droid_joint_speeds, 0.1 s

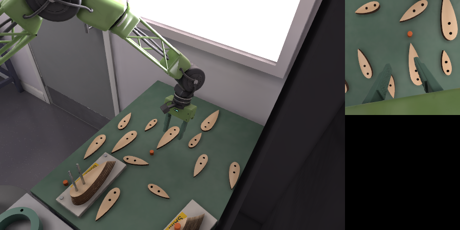R joints -6 50 85 -15 60 144, 921 28 68, -21 -25 -94, -77 63 1, 56. Torso joints 605. Camera 816 -636 827, 11 71 -70, 99 -11 4

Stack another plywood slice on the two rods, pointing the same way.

[-0.02, 0.18, -0.42, 0.39, -0.21, -0.22, 0.46, 0.000]
